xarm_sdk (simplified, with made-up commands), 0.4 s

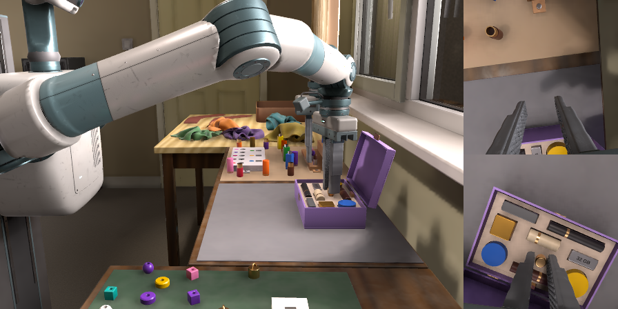R 684 -9 793, 0 0 -100, -21 98 0, 19. L 690 166 818, 0 0 -100, 100 -4 0, 42. Base. Camera 466 -917 1091, -1 97 -23, 100 1 -2
right.set_servo_cartesian([683.8, -8.7, 793.3, -179.8, -0.1, -167.6])
right.set_gripper_position(129)
left.set_servo_cartesian([690.3, 166.3, 818.3, 180.0, -0.1, 87.8])
left.set_gripper_position(282)
base.move(0.0, 0.0, 0.0)

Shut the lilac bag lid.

right.set_servo_cartesian([703.6, -9.8, 857.9, -180.0, 3.9, -171.7])
right.set_gripper_position(157)
left.set_servo_cartesian([690.4, 166.2, 818.2, 180.0, -0.1, 87.8])
base.move(0.1, 0.1, 0.0)
